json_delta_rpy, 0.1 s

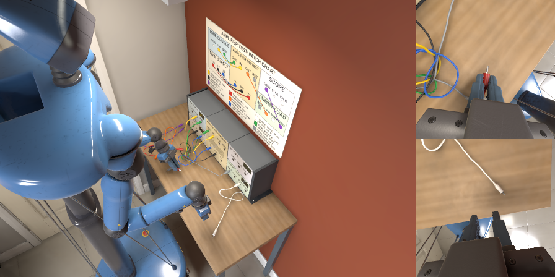R 313 -260 152, 14 0 -99, 0 -100 0, 26. L 346 85 80, 24 -43 -87, -88 -48 0, 11. Base. Camera 22 -781 1318, 35 57 -74, 85 -52 0

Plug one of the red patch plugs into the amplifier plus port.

{"left": {"position": {"x": 12.2, "y": -10.7, "z": 2.8}, "rotation": {"roll": 0.2, "pitch": 0.4, "yaw": 5.3}, "grip": 0.00}}
